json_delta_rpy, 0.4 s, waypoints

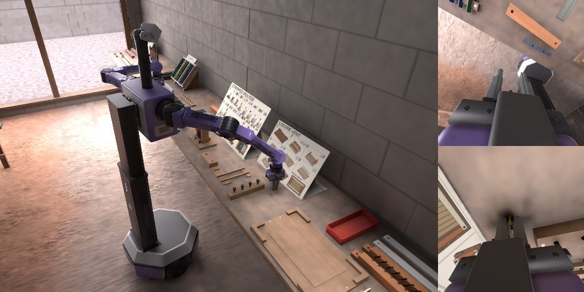R 482 -587 15, 0 0 -100, -98 21 0, 14. L 329 500 254, 0 0 -100, 17 -98 0, 34. Base. Camera -543 -1534 1131, 48 70 -52, 82 -57 -1

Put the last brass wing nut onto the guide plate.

{"right": {"position": {"x": 0.5, "y": 13.4, "z": 37.8}, "rotation": {"roll": 0.0, "pitch": 0.0, "yaw": 1.5}, "grip": 0.00}, "left": {"position": {"x": -0.1, "y": 0.1, "z": 0.0}}}
